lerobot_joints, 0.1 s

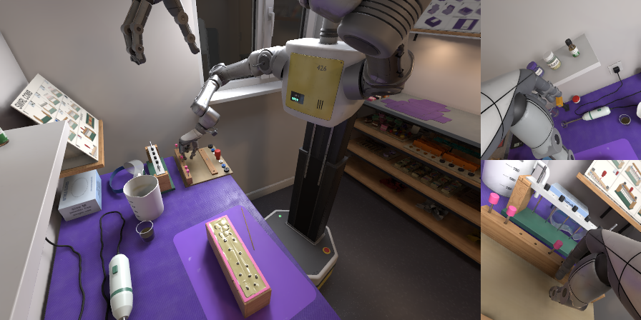R joints -2 73 -23 123 -163 59 -107, 468 -419 41, 16 -5 -99, 94 -29 17, 5, tips 16 35 134, 17 65 135, 7 48 80, -11 43 71. L joints 110 38 -62 88 78 -98 72, 674 -7 607, 0 0 -100, -100 0 0, 104, tips 9 10 133, 25 -112 135, 6 -113 135, -11 -113 131. Torso joints 882. Base. Camera 893 461 687, -54 -61 -58, -74 67 -1
{"right_j1.pos": -1.7, "right_j2.pos": 72.7, "right_j3.pos": -23.2, "right_j4.pos": 123.3, "right_j5.pos": -163.3, "right_j6.pos": 58.6, "right_j7.pos": -107.4, "right_grip.pos": 5, "right_thumb_x.pos": 16.0, "right_thumb_y.pos": 34.9, "right_thumb_z.pos": 134.0, "right_index_x.pos": 17.0, "right_index_y.pos": 65.0, "right_index_z.pos": 135.5, "right_middle_x.pos": 6.7, "right_middle_y.pos": 47.5, "right_middle_z.pos": 79.7, "right_ring_x.pos": -10.6, "right_ring_y.pos": 43.5, "right_ring_z.pos": 71.2, "left_j1.pos": 110.2, "left_j2.pos": 38.0, "left_j3.pos": -61.9, "left_j4.pos": 88.0, "left_j5.pos": 78.1, "left_j6.pos": -97.9, "left_j7.pos": 71.8, "left_grip.pos": 100, "left_thumb_x.pos": 8.8, "left_thumb_y.pos": 9.9, "left_thumb_z.pos": 133.1, "left_index_x.pos": 24.9, "left_index_y.pos": -112.5, "left_index_z.pos": 134.8, "left_middle_x.pos": 6.5, "left_middle_y.pos": -112.6, "left_middle_z.pos": 135.3, "left_ring_x.pos": -11.3, "left_ring_y.pos": -113.2, "left_ring_z.pos": 131.3, "t1.pos": 881.6, "forward.pos": 0.0, "left.pos": 0.0, "turn_left.pos": 0.0}

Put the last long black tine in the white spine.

{"right_j1.pos": -0.7, "right_j2.pos": 71.9, "right_j3.pos": -23.2, "right_j4.pos": 121.6, "right_j5.pos": -163.1, "right_j6.pos": 57.9, "right_j7.pos": -108.5, "right_grip.pos": 5, "right_thumb_x.pos": 16.1, "right_thumb_y.pos": 34.2, "right_thumb_z.pos": 134.0, "right_index_x.pos": 17.1, "right_index_y.pos": 65.4, "right_index_z.pos": 135.8, "right_middle_x.pos": 6.7, "right_middle_y.pos": 47.6, "right_middle_z.pos": 79.3, "right_ring_x.pos": -10.6, "right_ring_y.pos": 43.9, "right_ring_z.pos": 71.2, "left_j1.pos": 110.2, "left_j2.pos": 37.9, "left_j3.pos": -62.0, "left_j4.pos": 87.7, "left_j5.pos": 78.1, "left_j6.pos": -97.8, "left_j7.pos": 71.7, "left_grip.pos": 100, "left_thumb_x.pos": 8.8, "left_thumb_y.pos": 9.9, "left_thumb_z.pos": 133.1, "left_index_x.pos": 24.9, "left_index_y.pos": -112.5, "left_index_z.pos": 134.8, "left_middle_x.pos": 6.5, "left_middle_y.pos": -112.6, "left_middle_z.pos": 135.3, "left_ring_x.pos": -11.3, "left_ring_y.pos": -113.2, "left_ring_z.pos": 131.3, "t1.pos": 881.4, "forward.pos": 0.0, "left.pos": -0.1, "turn_left.pos": 0.0}
